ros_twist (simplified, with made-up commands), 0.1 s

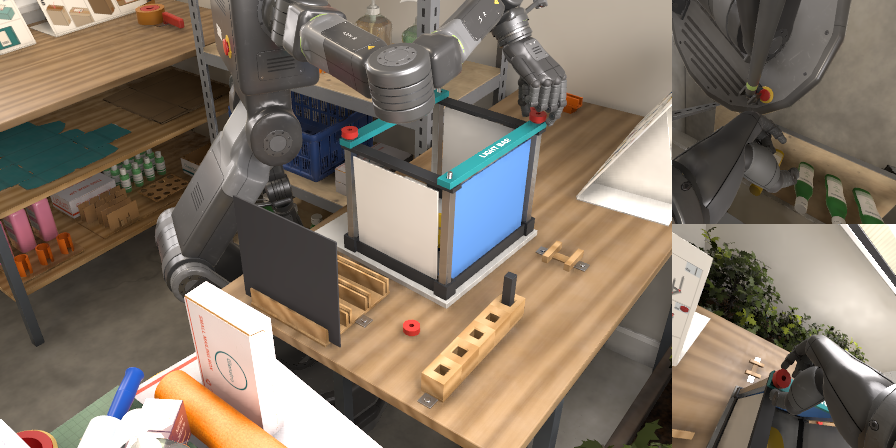R 374 -475 1068, 0 0 -100, 35 -94 0, 21, tips 15 21 124, 15 72 125, 7 43 74, -10 40 65, -22 39 59. L 55 309 388, 14 72 -68, -8 69 72, 27, tips 15 -17 124, 15 -76 126, 7 -44 74, -10 -40 66, -21 -39 59. Base. Camera -322 -1467 1629, 24 79 -56, 95 -32 -5

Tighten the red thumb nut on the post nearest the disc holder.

right_twist: {linear: {x: 0.000, y: 0.000, z: 0.000}, angular: {x: -0.02, y: -0.02, z: 1.37}}
right_gripper: {position: 0.021}
right_thumb: {thumb_x: 0.000, thumb_y: 0.000, thumb_z: 0.000}
right_index: {index_x: 0.000, index_y: 0.000, index_z: 0.000}
right_middle: {middle_x: 0.000, middle_y: 0.000, middle_z: 0.000}
right_ring: {ring_x: 0.000, ring_y: 0.000, ring_z: 0.000}
right_little: {little_x: 0.000, little_y: 0.000, little_z: 0.000}
left_twist: {linear: {x: 0.000, y: 0.000, z: 0.000}, angular: {x: 0.00, y: 0.00, z: 0.00}}
left_gripper: {position: 0.027}
left_thumb: {thumb_x: 0.000, thumb_y: 0.000, thumb_z: 0.000}
left_index: {index_x: 0.000, index_y: 0.000, index_z: 0.000}
left_middle: {middle_x: 0.000, middle_y: 0.000, middle_z: 0.000}
left_ring: {ring_x: 0.000, ring_y: 0.000, ring_z: 0.000}
left_little: {little_x: 0.000, little_y: 0.000, little_z: 0.000}
cmd_vel: {linear: {x: 0.000, y: 0.000}, angular: {z: 0.00}}
